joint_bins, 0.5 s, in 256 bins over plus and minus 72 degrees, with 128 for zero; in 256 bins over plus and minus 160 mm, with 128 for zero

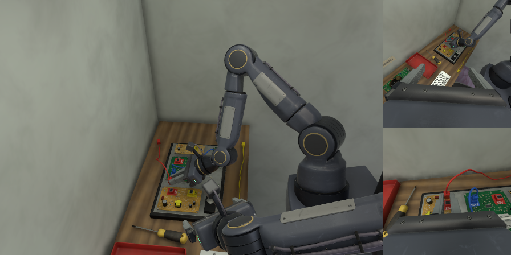R joints 41 48 19 124 6 -53 142, 509 -342 877, 80 -21 -57, -27 -96 -1, 14. L joints -10 10 -5 107 38 57 93, 429 62 1166, 14 -78 -61, -96 -27 13, 110. Torso joints 564. Base. Camera 496 543 1778, -6 -79 -61, -99 12 -5

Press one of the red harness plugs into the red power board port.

127 129 127 127 129 128 127 0 128 128 128 128 128 128 128 255 128 128 128 128
